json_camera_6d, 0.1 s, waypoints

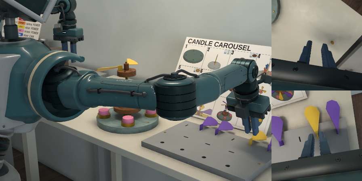R 341 115 1143, 26 81 53, 72 19 -66, 14. L -257 -123 1517, 1 96 29, -89 -12 44, 25. Base. Camera 496, -1 -96 -29
{"right": {"position": [0.341, 0.115, 1.143], "rotation": [0.636, -0.556, 0.535, 0.725, 0.193, -0.662], "gripper": 0.014}, "left": {"position": [-0.257, -0.123, 1.517], "rotation": [-0.461, 0.266, -0.847, -0.887, -0.125, 0.444], "gripper": 0.025}, "base": [0.000, 0.000, 0.000]}

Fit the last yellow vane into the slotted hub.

{"right": {"position": [0.341, 0.117, 1.145], "rotation": [0.634, -0.557, 0.537, 0.727, 0.191, -0.660], "gripper": 0.014}, "left": {"position": [-0.257, -0.123, 1.517], "rotation": [-0.460, 0.272, -0.845, -0.888, -0.127, 0.442], "gripper": 0.026}, "base": [0.000, 0.000, 0.000]}
